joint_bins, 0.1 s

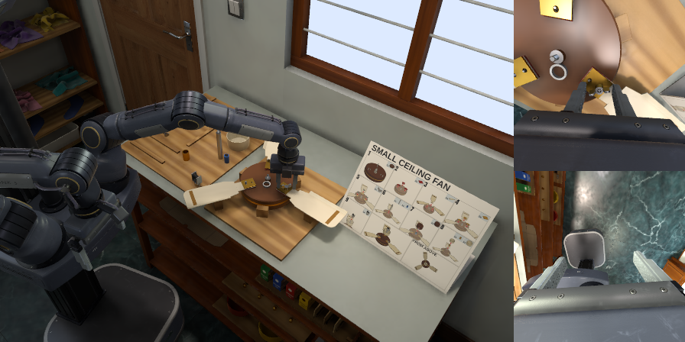R joints -4 7 15 90 -21 90 20, 395 -207 400, 0 0 -100, 0 -100 0, 110. L joints -1 64 -48 51 24 67 77, 616 395 104, -1 2 -100, 96 29 0, 42. Torso joints 577. Base. Camera 948 -627 1201, -29 66 -69, 92 39 -1

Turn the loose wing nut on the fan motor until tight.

128 128 128 128 128 128 128 255 127 128 127 129 129 128 136 5 128 128 128 128
